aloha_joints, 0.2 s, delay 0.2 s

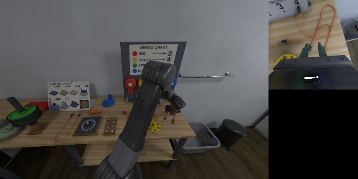R joints 61 43 81 31 34 -58, 356 -523 886, 45 -22 -86, -43 -90 1, 32. Torso joints 420. Base. Camera -85 -33 1484, 80 -29 -53, -34 -94 0
[1.068, 0.746, 1.419, 0.534, 0.598, -1.008, 0.29, 0.420, 0.000, 0.000, 0.000]

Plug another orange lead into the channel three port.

[1.136, 0.852, 1.203, 0.603, 1.038, -1.632, 0.29, 0.420, 0.000, 0.000, 0.000]
